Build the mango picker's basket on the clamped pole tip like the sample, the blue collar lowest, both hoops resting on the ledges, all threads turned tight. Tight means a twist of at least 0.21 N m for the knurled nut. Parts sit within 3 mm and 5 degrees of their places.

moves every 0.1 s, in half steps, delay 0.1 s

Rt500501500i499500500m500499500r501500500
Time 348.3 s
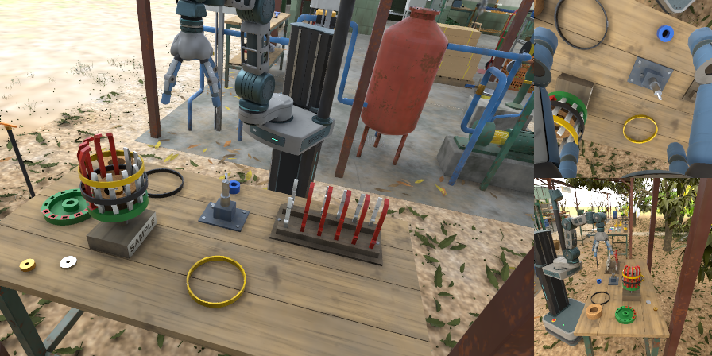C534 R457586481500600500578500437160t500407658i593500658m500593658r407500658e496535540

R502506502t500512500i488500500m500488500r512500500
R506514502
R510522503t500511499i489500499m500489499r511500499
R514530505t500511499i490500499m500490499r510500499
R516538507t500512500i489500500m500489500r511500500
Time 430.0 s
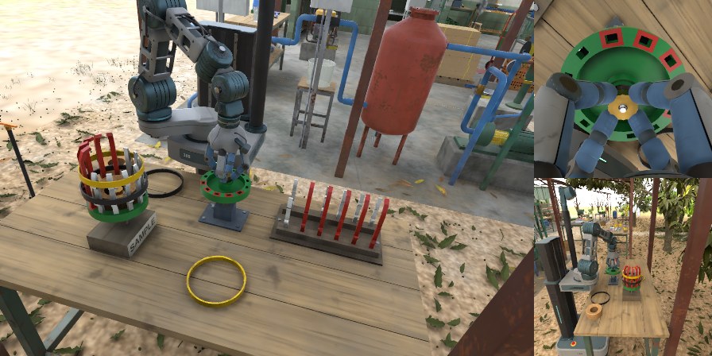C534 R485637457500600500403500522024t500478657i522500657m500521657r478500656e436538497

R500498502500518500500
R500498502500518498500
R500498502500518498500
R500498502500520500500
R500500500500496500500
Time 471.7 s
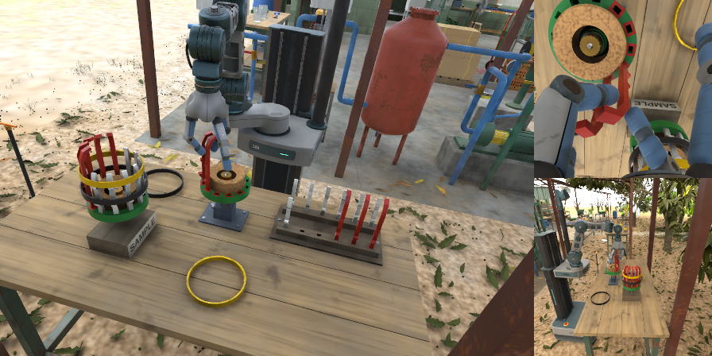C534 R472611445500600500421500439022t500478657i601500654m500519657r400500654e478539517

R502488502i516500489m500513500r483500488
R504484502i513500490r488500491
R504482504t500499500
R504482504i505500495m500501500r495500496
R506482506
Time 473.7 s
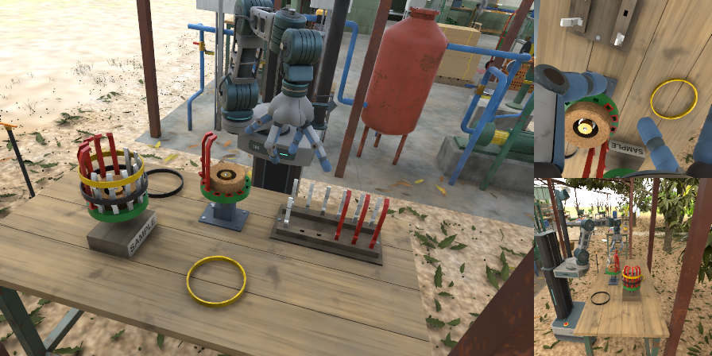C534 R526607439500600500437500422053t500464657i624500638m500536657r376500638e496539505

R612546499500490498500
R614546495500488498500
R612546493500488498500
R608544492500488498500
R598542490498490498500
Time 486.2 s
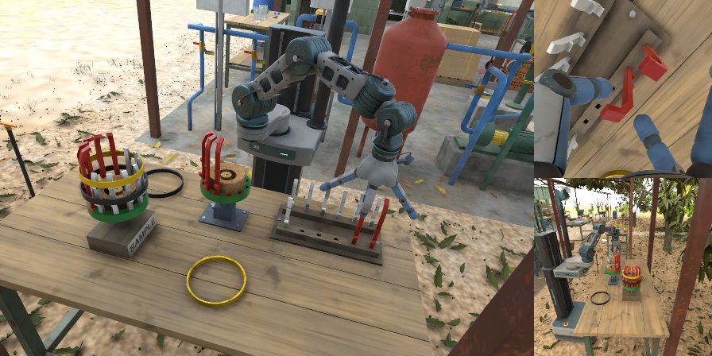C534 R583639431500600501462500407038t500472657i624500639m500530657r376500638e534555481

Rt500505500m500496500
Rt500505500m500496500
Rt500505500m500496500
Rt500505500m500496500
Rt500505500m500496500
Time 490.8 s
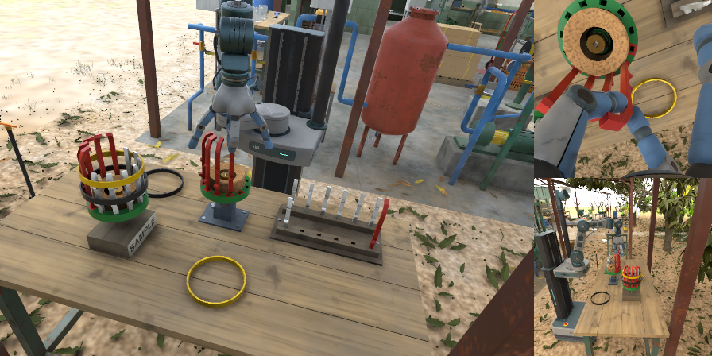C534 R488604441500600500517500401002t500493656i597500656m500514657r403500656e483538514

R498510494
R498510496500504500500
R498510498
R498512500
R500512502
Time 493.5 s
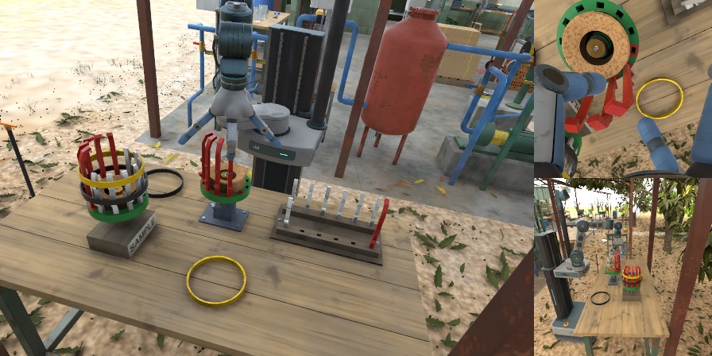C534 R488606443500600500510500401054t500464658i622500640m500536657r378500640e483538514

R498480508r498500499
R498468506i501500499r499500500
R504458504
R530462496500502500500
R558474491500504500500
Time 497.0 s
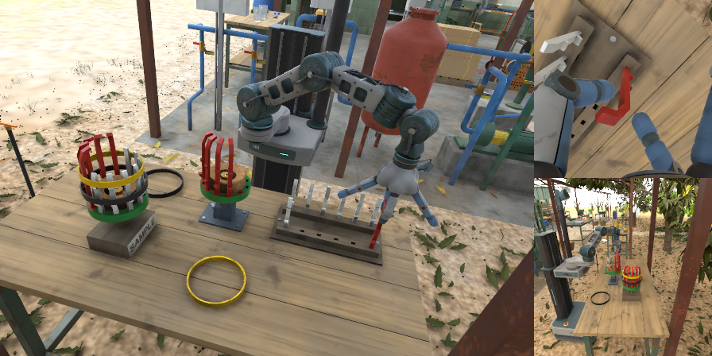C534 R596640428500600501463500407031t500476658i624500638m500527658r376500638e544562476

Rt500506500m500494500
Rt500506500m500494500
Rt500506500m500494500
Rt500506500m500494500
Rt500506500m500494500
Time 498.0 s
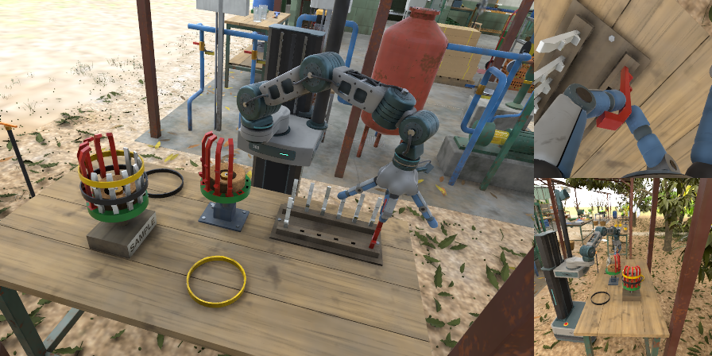C534 R596640427500600500463500407004t500491657i623500639m500514658r377500639e544563476

Ri493500506m500479487r507500506
Ri493500505r507500505
Ri493500505r507500505
Rt500511494i493500505r507500505
Ri493500505r507500505
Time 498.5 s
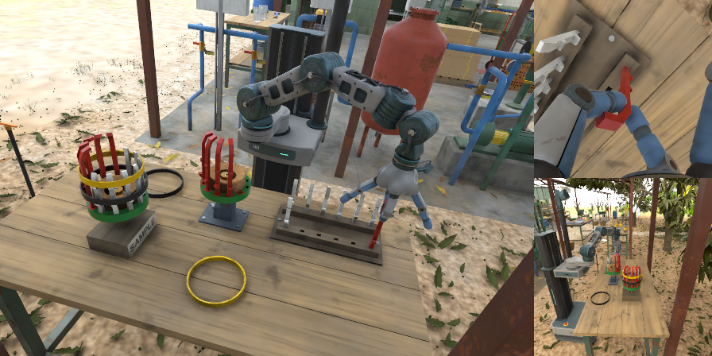C534 R596640427500600500463500407002t500492656i613500647m500513657r387500647e544563476

Ri493500505r507500505
R500496500
R500476500i498500501r502500501
R496452500500498500500i502500499r498500498
R478444503500494500500
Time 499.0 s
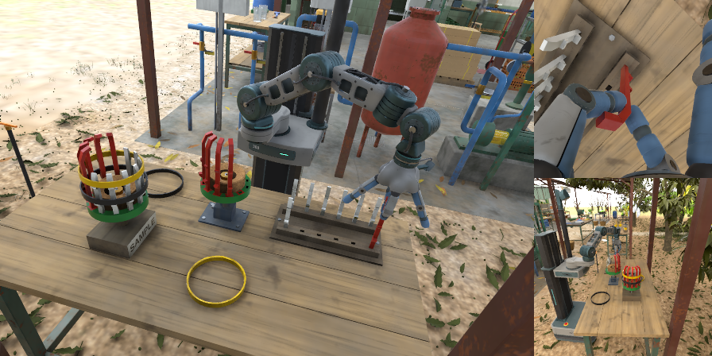C534 R596637427500600500463500407002t500492656i605500653m500513657r395500653e544562476

R456448505500488500500i500500499r502500501
R422454505500478500500i501500499r506500503
R396458506500470500500i499500500
R380462507502466500500i495500503r505500502
R376464505502466500500r505500502
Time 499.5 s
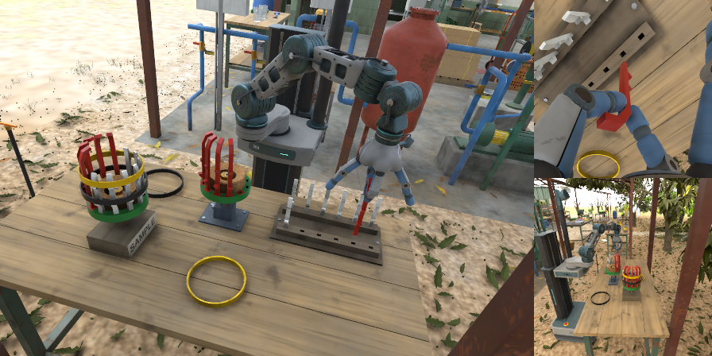C534 R577624428500600499482499402002t500492656i607500651m500513657r398500654e532553481

R376466505502466500500e416476533
R376466507500466500500e420480537
R376466511500464500500
R379466515500464502500
R379464521502464502500
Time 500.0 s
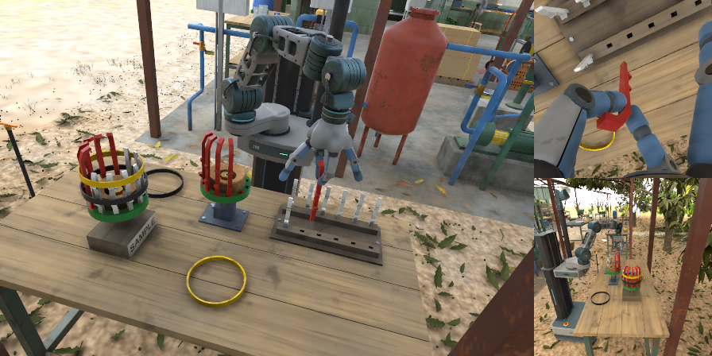C534 R544615430501600499514499401002t500492656i602500654m500513657r402500655e509546492

R379464529502464502500
R382468537500462502500
R386470545500462500500
R390476544500462500500
R394482540502464502500
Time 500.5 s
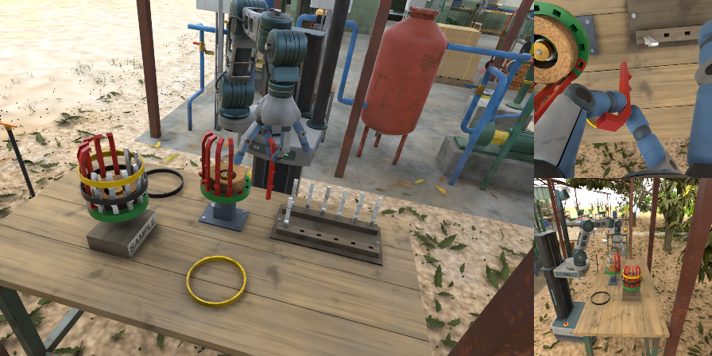C534 R512606439501600499547499412002t500492656i602500654m500513657r402500655e492540507

R416490531502470502500
R441496519500478502500
R470500508
R490500503
hold
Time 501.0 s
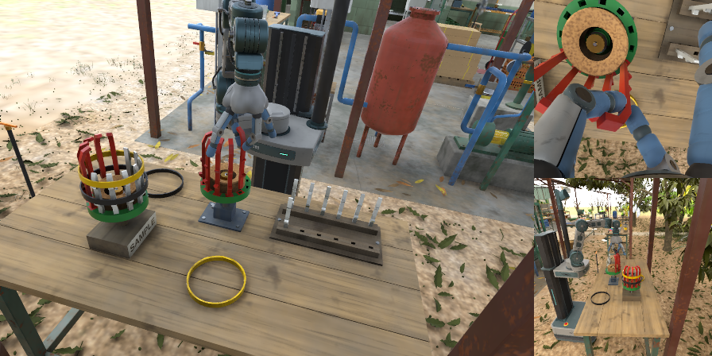C534 R495604445500600499564499423002t500492656i602500654m500513657r402500655e484538517

hold
hold
R502500498
R502504496
R502508496500502500500
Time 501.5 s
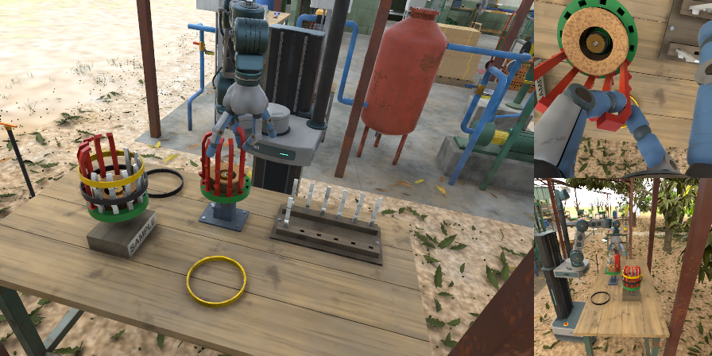C534 R496604445500600500564500423002t500492656i602500654m500513657r402500655e484538517

R502510496
R502510498500502500500
R502510500
R500510500
R500510500
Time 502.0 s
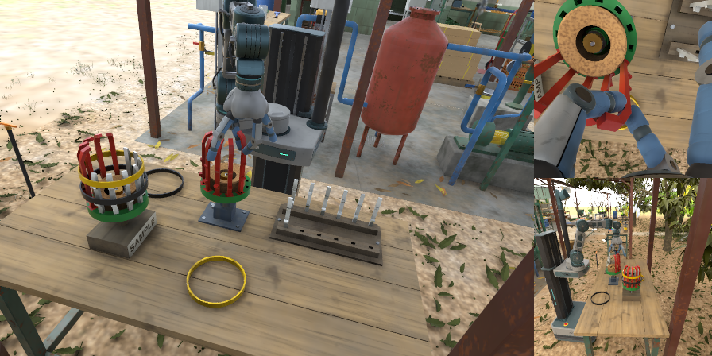C534 R496607444500600500563500422002t500492656i602500654m500513657r402500655e485538516

R500510502
R500510502
R500510502
R500512502
R500510502
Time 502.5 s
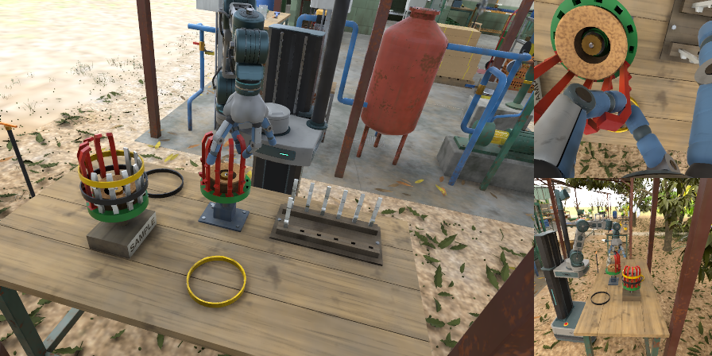C534 R496610445500600500563500422002t500492656i602500654m500513657r402500655e484538516

R498506502
hold
hold
hold
R500498500500502500500t500505497m500489494
R500498500500504500500t500501500m500501500
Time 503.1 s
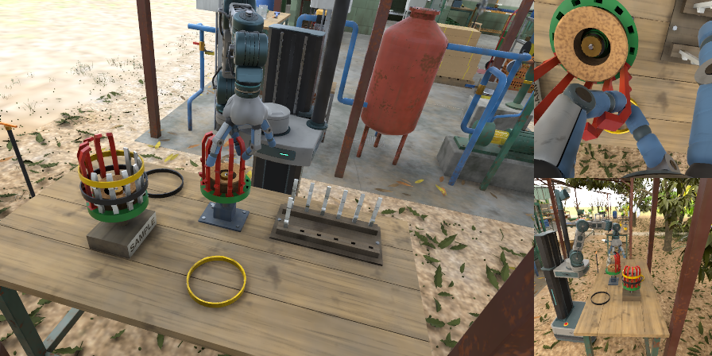C534 R496611445500600500563500422002t500491656i602500654m500513657r402500655e484538516

R500498500500504500500t500498500m500502500
R500498500500504500500t500496500m500504500
Rt500487500i506500496m500510500r492500496
R500498500500502500500t500486501i513500492m500510500r486500492
R500494500t500490501i517500488m500506500r485500491
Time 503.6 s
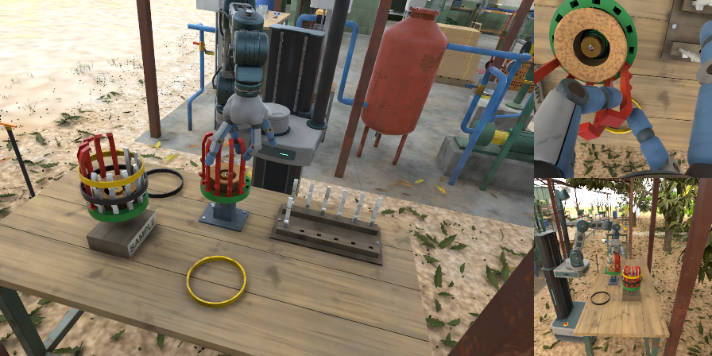C534 R496611445500600500560500420020t500482657i605500652m500521657r399500654e484538516

R498488502r486500491
R498484504i508500493r490500493
R496482506i506500495r491500493
R496482504r493500494
R494484504i503500497
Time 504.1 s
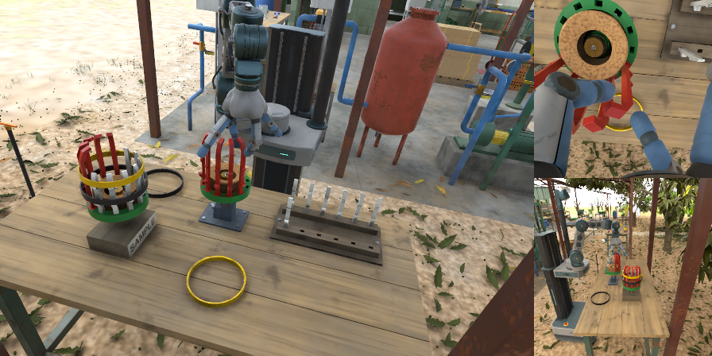C534 R495607446500600499560500420030t500475658i622500640m500524657r380500642e484538517

R494482506
R492480506r498500499
R494468506502502500500
R502458506502504500500
R523460515500518500500
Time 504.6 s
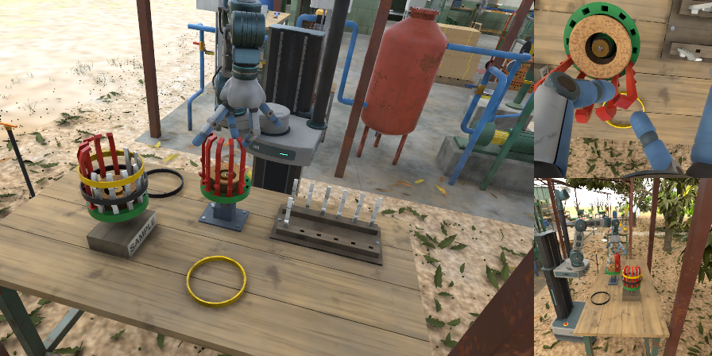C534 R494600447500600500559500419030t500475658i624500639m500524657r376500638e484537519

R546470529500536500500
R575488542500552500500
R595506545500562500500
R604528538502562500500
R606544530502558498500
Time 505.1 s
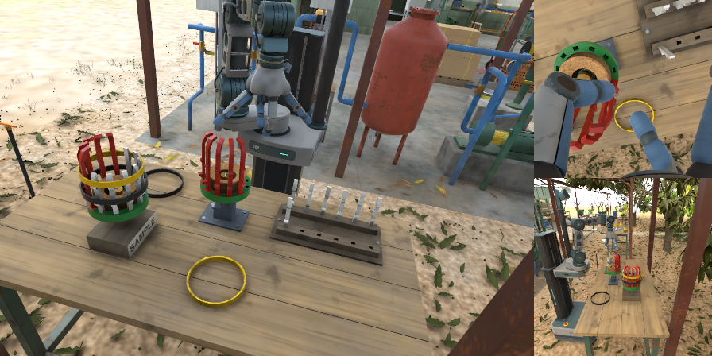C534 R511597456500600499521499402030t500475658i624500639m500524657r376500638e486535524

R603560518500550498500
R599570510500542498500
R594576504502536498500
R592580501502534498500e546518457
R590582499500532498500
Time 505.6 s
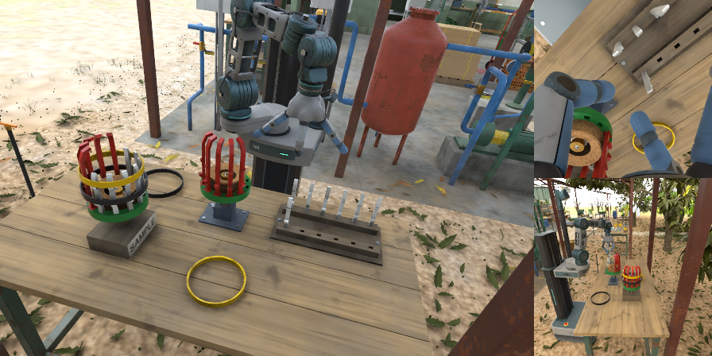C534 R538614460499600500479500402030t500475658i624500639m500524657r376500638e493536518

R590582499500530498500
R586578497500526498500
R578572497500524498500
R560556498498518498500
R544540497498512498500
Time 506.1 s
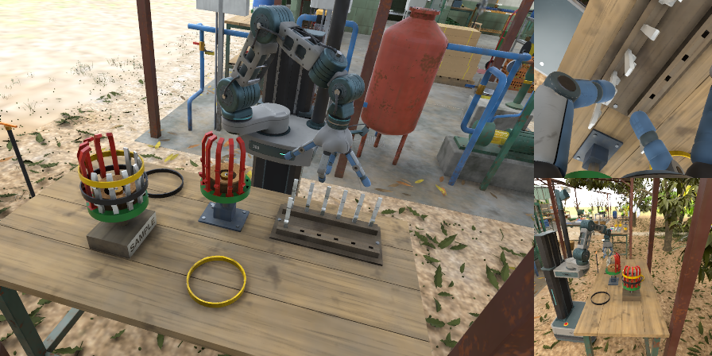C534 R560634460499600501454500411030t500475658i624500639m500524657r376500638e509542506

R524522499500506498500
R506508500500502498500
hold
hold
R500516500t500505500m500495500
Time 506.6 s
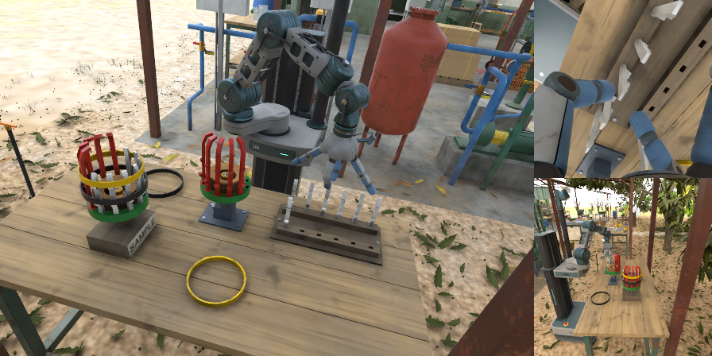C534 R564638460500600500450500413030t500475658i624500639m500524657r376500638e514544503

R500532500
R500538500t500505500m500495500
R500536500t500505500m500495500
R500522500t500505500m500495500
Rt500505500m500495500
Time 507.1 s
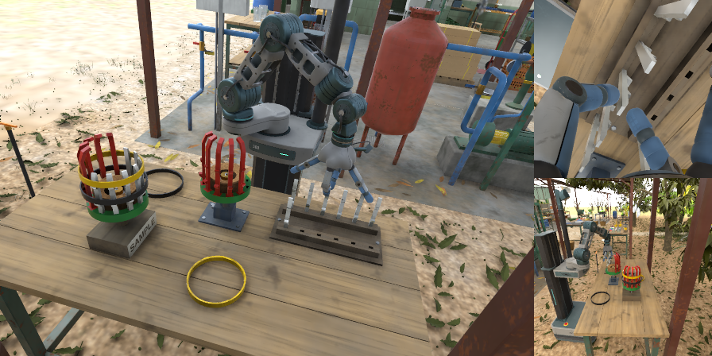C534 R564646460500600500451500413016t500483658i624500638m500518657r376500638e516546501

Rt500505500m500495500
Rt500505500m500495500
Rt500506500m500495500
Rt500503498m500496498
Rt500507495i498500502m500488493r502500502
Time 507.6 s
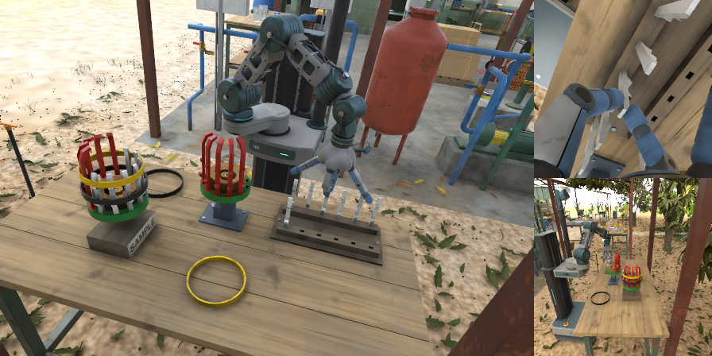C534 R564646460500600500451500413005t500489659i624500638m500513659r376500638e516546501

Rt500512492i495500505m500481488r506500505
Rt500513492i493500506m500480487r507500506
Ri492500506m500480488r507500506
R500496500t500513493i493500506r507500505
R500474500i493500505r507500505
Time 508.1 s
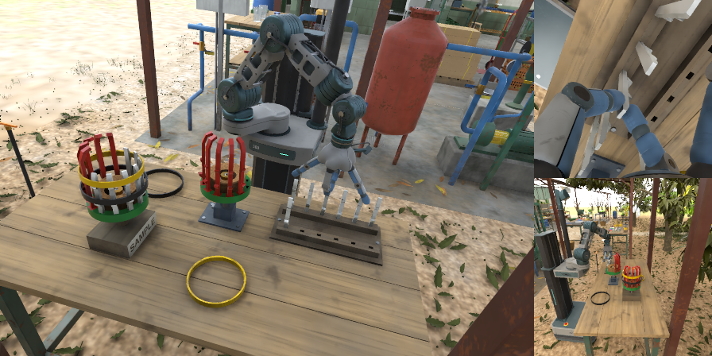C534 R564646460500600500451500413003t500490657i616500645m500511657r383500645e516546501

R498448498500498500500i493500505r507500505
R494418492500488500500i494500504r507500505
R485396483500474500500i495500503r507500505
R466390472500450500500
R444398465500428500500i496500502r501500500
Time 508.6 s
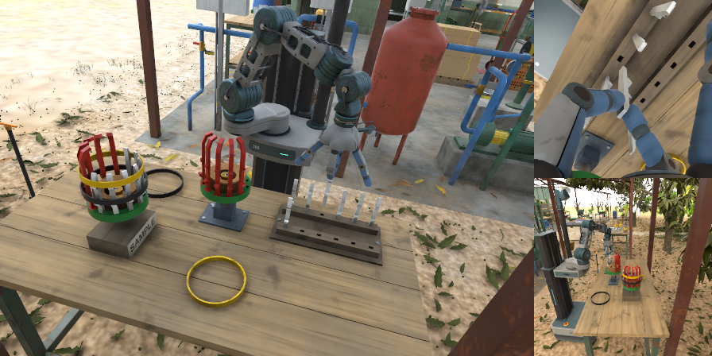C534 R562627458501600500464500407002t500490657i607500651m500511657r394500652e511542504

R420412467500416502500i496500502r497500498
R400428474500410502500
R385446487500408502500i496500502r502500501
R376462497500412502500i496500502r502500501
R374476507500412502500
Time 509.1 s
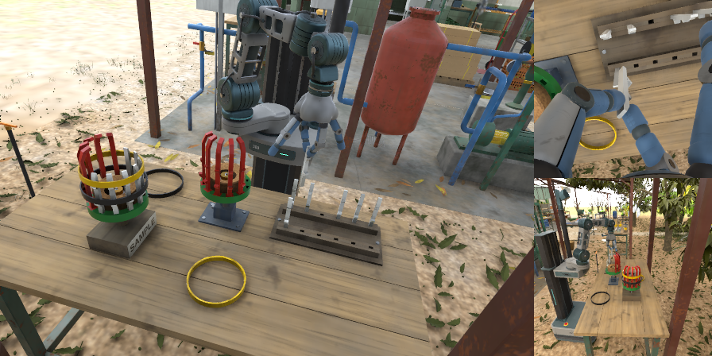C534 R537607451501600500541499409002t500490657i602500654m500511657r394500652e498538510

R374488511500414502500i497500501r502500501
R378506509500424502500
R388520505500438502500i498500501r503500501
R416528499500460502500
R444526497500480502500m500480488r503500502
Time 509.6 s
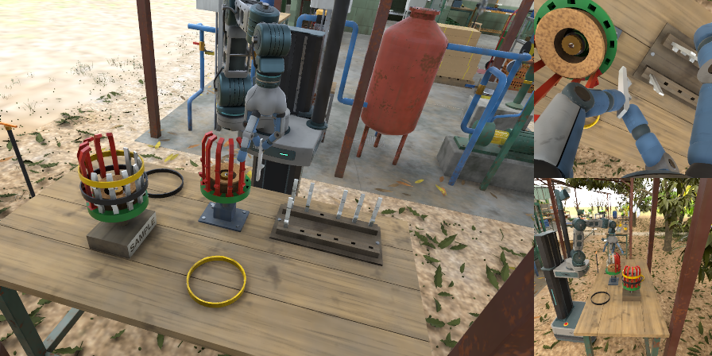C534 R505607453501600500589499455002t500490657i598500656m500511657r397500653e486536521

R472516498500492502500r505500502
R492506498
R500502500500500500500r502500501
R502500500
hold
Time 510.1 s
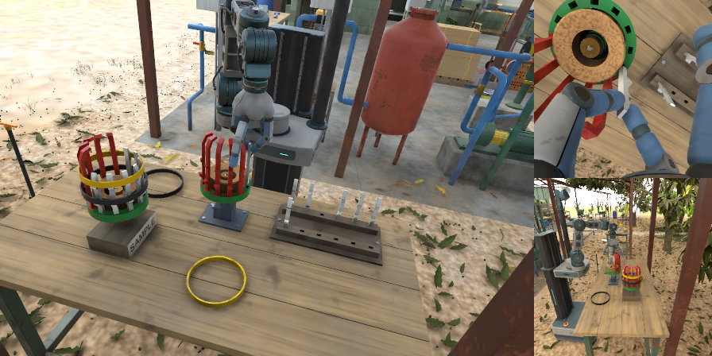C534 R500610452500600500592500460002t500490657i597500656m500511657r402500656e484536522

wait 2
R500502500
R502506500
R502510500500498500500
R502510500
R500510500
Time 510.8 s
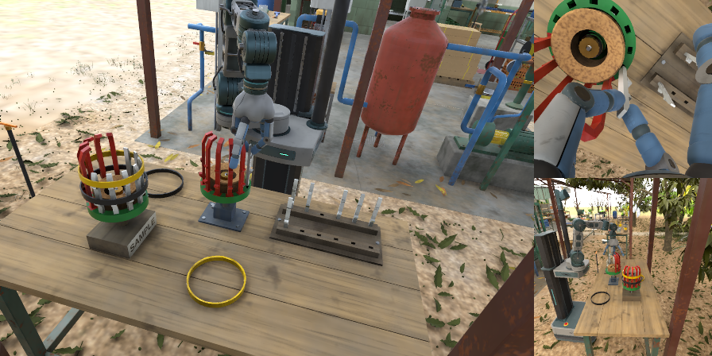C534 R501612452500600500592500461002t500490657i597500656m500511657r401500656e484536522

R500510500
R500510500
R500510500
R498510500
R498510500
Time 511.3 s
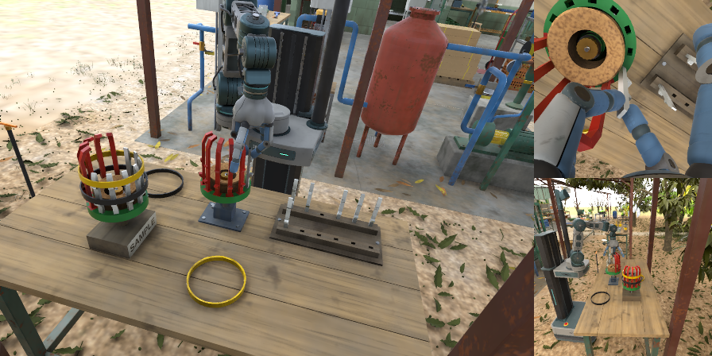C534 R501614452500600500592500461002t500490657i597500656m500511657r401500656e485536521

R500510500
R500512500
hold
R500504500
hold
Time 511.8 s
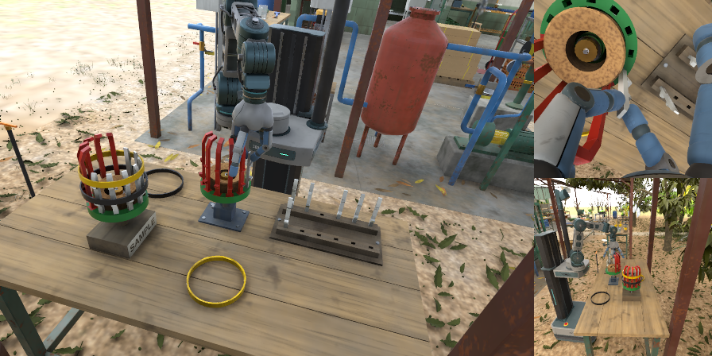C534 R500617452500600500592500461002t500490657i597500656m500511657r401500656e485537521

R500500500
hold
Rt500509496m500485492
Rt500503499m500496498
R500498500500502500500t500499500m500501500
R500498500500504500500t500497500m500503500
R500498500500504500500t500494499i502500499m500505499r498500499
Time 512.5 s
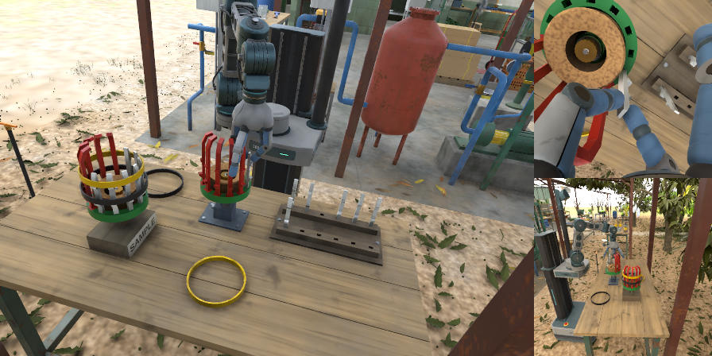C534 R500617452500600500592500460006t500488657i597500656m500513658r401500656e485537521

R500498500500504500500t500486499i514500492m500513499r487500492
R500494500t500489500i518500489m500510500r485500491
R500478500t500494501i517500489r484500489
R502460502i513500491r487500490
R514454505i510500492r489500492
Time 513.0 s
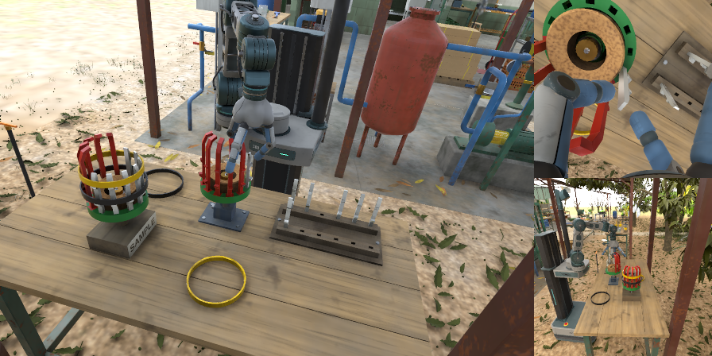C534 R500614452500600500591500458030t500475657i615500645m500524657r385500646e485536521

R531456508500502500500
R561468512500506500500i504500497r496500497
R583482513502512500500
R588496505502526500500
R580510489500544500500e526510464
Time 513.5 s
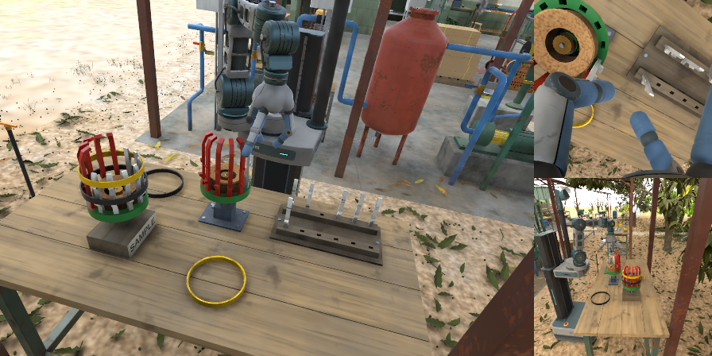C534 R515605455500600500587500452030t500476658i623500639m500524657r376500638e487536522

R560532470500562500500
R544556459500574500500
R537580456500572498500
R532596462500566498500
R522596473498556498500
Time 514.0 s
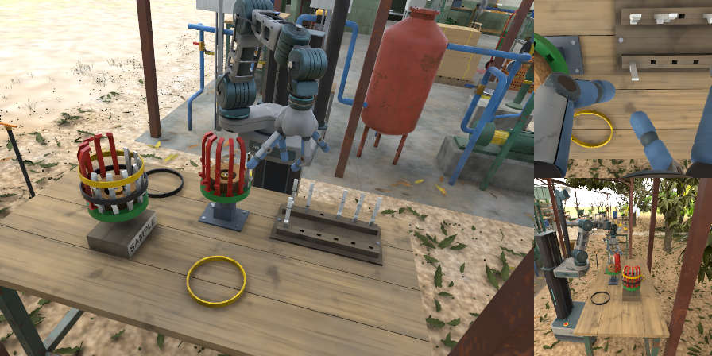C534 R529619446500600501545501411030t500476658i624500639m500524657r376500638e495539510

R517590479498548500500
R509572487500536500500
R502550494500526498500
R498524498498514498500
hold
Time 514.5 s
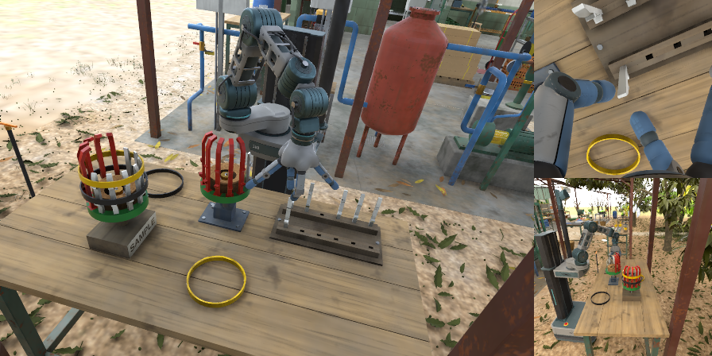C534 R533638442500600501511501401030t500476658i624500639m500525657r376500638e501544500

hold
hold
R498518500500498500500t500505500m500496500
R498534498
R500540498t500505500m500496500e503518490
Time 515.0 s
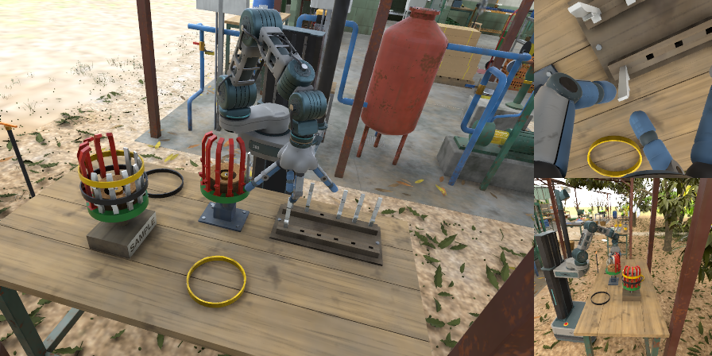C534 R532641442500600500511500401026t500478658i624500639m500523657r376500638e501544500

R500534500t500505500m500496500
R500520502t500505500m500496500
R500508500t500506500m500496501
Rt500506500m500496501
Rt500506500m500495500
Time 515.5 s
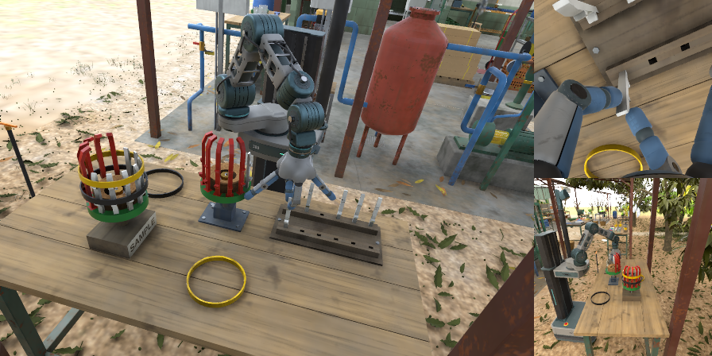C534 R532647442500600500512500401012t500486658i624500639m500517658r376500638e502547498

Rt500506500m500494500
Rt500502499m500498499
Rt500506496i499500501m500490494r501500501
Rt500511493i496500504m500482489r504500504
Rt500514491i493500506m500478486r507500506
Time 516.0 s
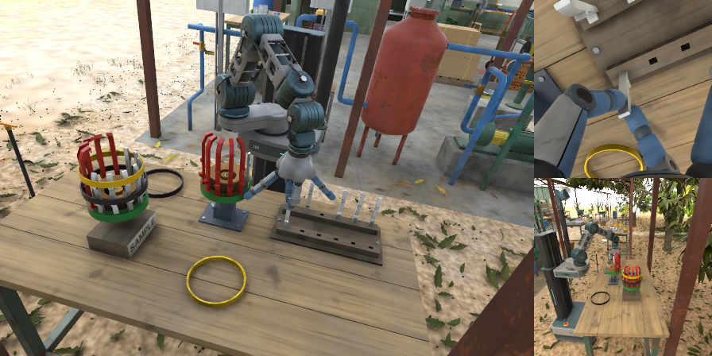C534 R532647442500600500512500401004t500491658i623500639m500514658r377500639e502547498

Ri493500506m500479488r507500506
R500494500t500513492i493500505r507500505
R500476498i493500505r507500505
R500452500500494500500i493500505r507500505
R494432508500472500500i493500505r507500505
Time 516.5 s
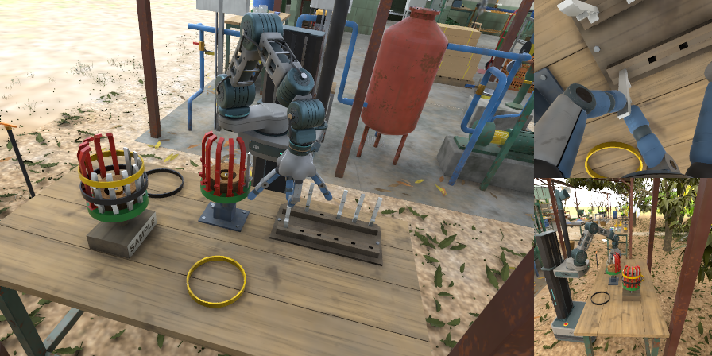C534 R532643442500600500512500401003t500491657i613500647m500513657r387500647e501546498

R487422521500446500500i493500505r507500505
R476428535500422500500
R465438546502408502500i499500501r502500501
R447442557502404502500i503500498r498500499
R436444564502402500500
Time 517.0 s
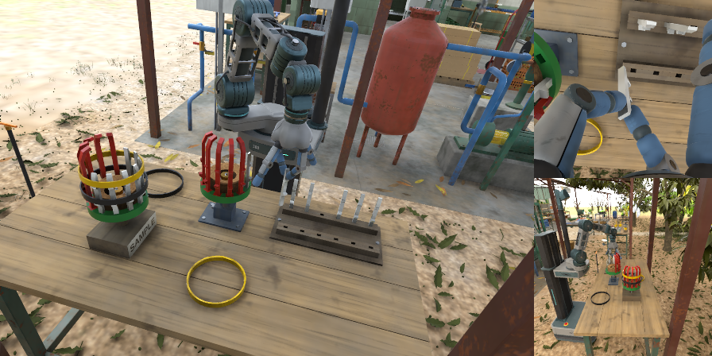C534 R526625450500600500568500427003t500491657i606500652m500513657r395500653e495540510

R426446562500402500500r500500499
R423452551500402502500m500479488r499500499
R428462530502404502500r501500500
R434472510502410502500r505500503
R447484491502426502500
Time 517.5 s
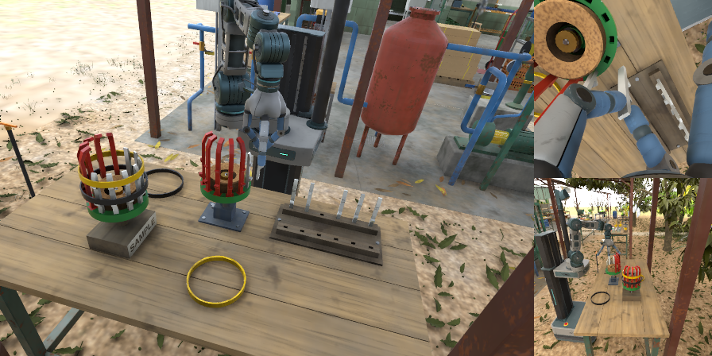C534 R507612463500600500600500508002t500491657i609500651m500513657r393500651e484535529

R463492484500446502500
R481498487500472500500
hold
R500500500500500502500
hold
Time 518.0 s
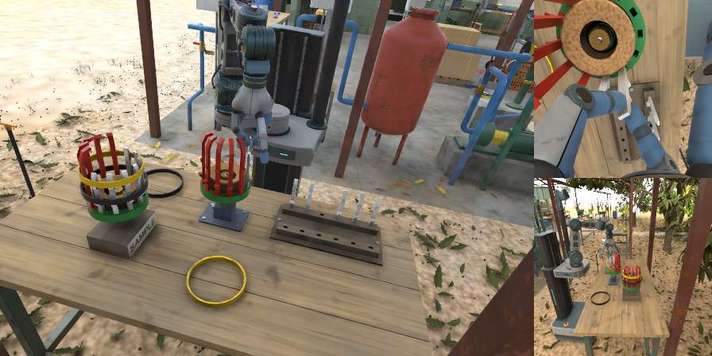C534 R500610460500600500592500540002t500491657i609500651m500513657r398500654e482535530

hold
hold
R502504500
R504508502
R506508502
R504508502
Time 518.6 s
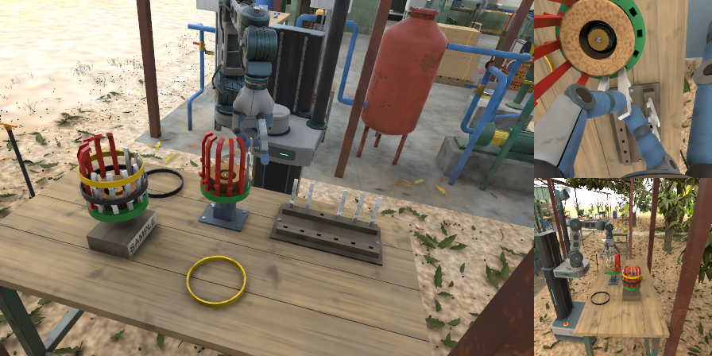C534 R501611460499600500592500540002t500491657i609500651m500513657r398500654e483535529

R504510502
R502510500
R500510500
R500510500
R498510500
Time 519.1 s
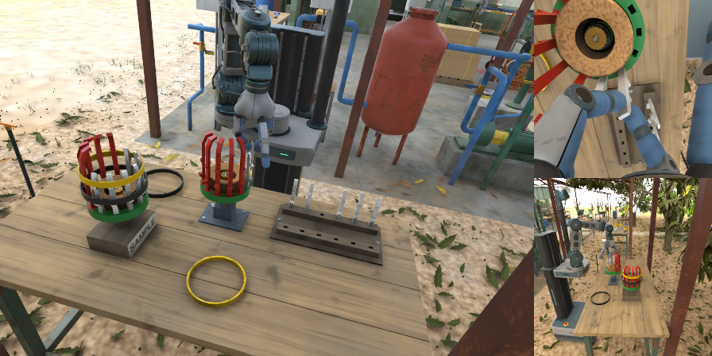C534 R501614461499600500592500539002t500491657i609500651m500513657r398500654e483535529

R498510500
R496510500
R496510498
R496510498
R498508498
